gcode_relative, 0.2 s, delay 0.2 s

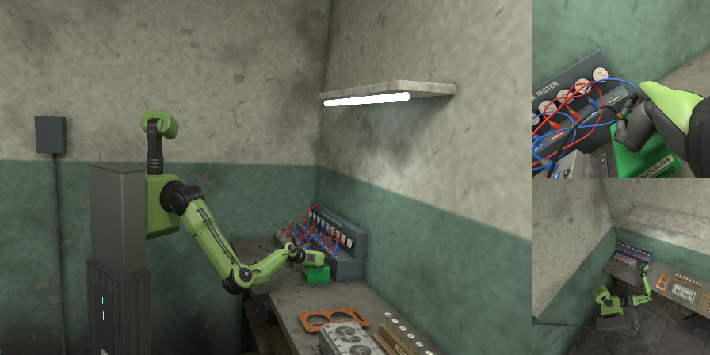R 613 -439 902, 85 26 -46, 30 -95 2, 1, tips 18 35 106, 18 57 109, 6 46 62, -10 43 56. Base. Camera -730 -1160 1513, 78 61 -16, 62 -78 5

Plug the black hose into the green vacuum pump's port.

G91 G1 X0.9 Y0.3 Z-0.9 A-0.2 B0.2 C-0.1 S0.0
